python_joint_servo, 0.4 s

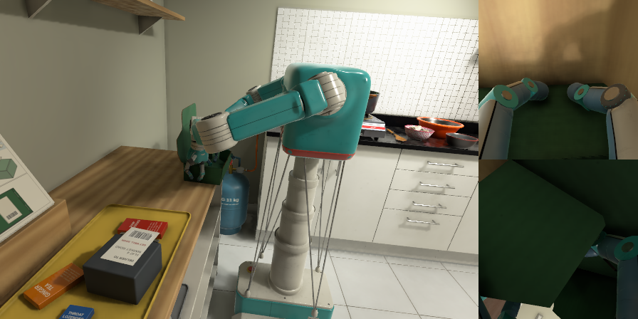R joints 49 51 -75 97 -66 34 23, 405 -97 837, -2 78 -62, -100 -3 0, 126, tips 0 -102 103, 29 0 120, 0 91 113, -64 0 123. L joints 63 34 -76 94 -114 73 117, 442 95 829, 8 -10 -99, 73 68 -1, 60, tips 0 20 124, 21 0 124, 0 -53 123, -49 0 123. Torso joints 485. Base. Camera 201 1055 1303, 7 -93 -37, -99 -10 7
right.servo_j([0.857, 0.890, -1.313, 1.688, -1.144, 0.590, 0.393])
right.gripper.move(0.126)
right.move_thumb(0.000, -0.102, 0.103)
right.move_index(0.029, 0.000, 0.120)
right.move_middle(0.000, 0.091, 0.113)
right.move_ring(-0.064, 0.000, 0.123)
left.servo_j([1.105, 0.587, -1.332, 1.639, -1.982, 1.282, 2.034])
left.gripper.move(0.060)
left.move_thumb(0.000, 0.020, 0.124)
left.move_index(0.021, 0.000, 0.124)
left.move_middle(0.000, -0.053, 0.123)
left.move_ring(-0.049, 0.000, 0.123)
torso.move(0.485)
base.move(0.000, 0.000, 0.000)

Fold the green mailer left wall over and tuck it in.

right.servo_j([0.830, 0.870, -1.298, 1.658, -1.121, 0.601, 0.347])
right.move_thumb(0.000, -0.101, 0.103)
right.move_index(0.045, 0.000, 0.122)
right.move_middle(0.000, 0.090, 0.114)
right.move_ring(-0.065, 0.000, 0.123)
left.servo_j([1.095, 0.593, -1.316, 1.614, -1.972, 1.244, 1.990])
left.gripper.move(0.018)
left.move_thumb(0.000, 0.006, 0.115)
left.move_index(-0.002, -0.001, 0.111)
left.move_middle(0.000, -0.022, 0.119)
left.move_ring(-0.021, -0.001, 0.118)
base.move(0.000, 0.000, 0.001)
